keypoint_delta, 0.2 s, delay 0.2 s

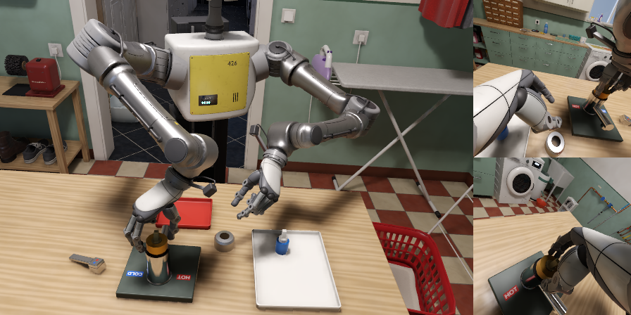R -150 636 657, 1 100 0, -90 1 -43, 55, tips 13 15 134, 25 86 136, 7 86 136, -11 43 71. L 40 620 767, -67 71 -21, -30 0 96, 20, tips 14 -25 134, 16 -76 136, 7 -47 80, -11 -43 71. Base. Camera 773, 3 52 85, 100 -6 0

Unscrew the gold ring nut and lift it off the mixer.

R502501500497500433499499566t500501500i500500500m500501500r500500500 L500500500502500496499500505t500499500i500500500m500500500r500500500 B500500500
